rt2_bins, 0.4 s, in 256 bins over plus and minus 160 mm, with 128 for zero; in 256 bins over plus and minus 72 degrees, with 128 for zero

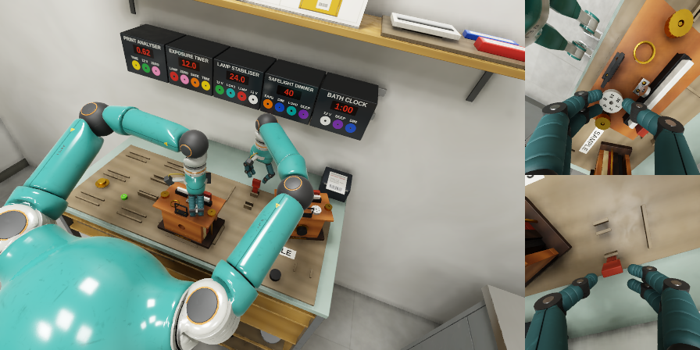R 639 -154 112, 0 0 -100, 25 97 0, 42, tips 0 -30 145, 12 29 146, -12 29 146. L 375 -41 161, -3 -1 -100, 87 49 -3, 26, tips 0 22 145, 12 -22 146, -12 -21 146. Base. Camera -101 -327 823, 72 15 -68, 32 -94 13

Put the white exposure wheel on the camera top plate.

0 128 128 116 128 128 129 171 128 128 128 128 128 128 128 128 128 128 128 121 128 128 128 232 128 128 128 128 128 128 128 128 128 128 128 128
